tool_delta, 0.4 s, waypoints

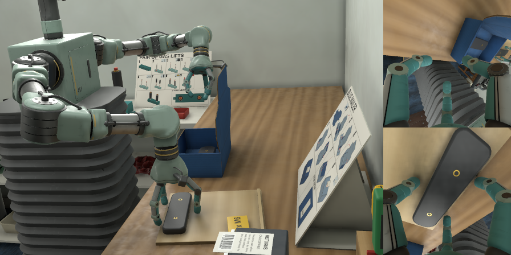R -99 557 1060, 0 100 0, -100 0 9, 106, tips 0 -61 147, 53 31 146, -53 30 146. L 1 411 1696, -7 87 -49, 65 -34 -68, 62, tips 0 39 147, 34 -19 147, -33 -19 147. Base. Camera 583, -3 30 95, 100 9 0

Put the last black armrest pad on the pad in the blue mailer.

R500500500500500500473t500513500i487493500m513493500 L500500500500500500501t500500500i500500500m500500500 B500500500
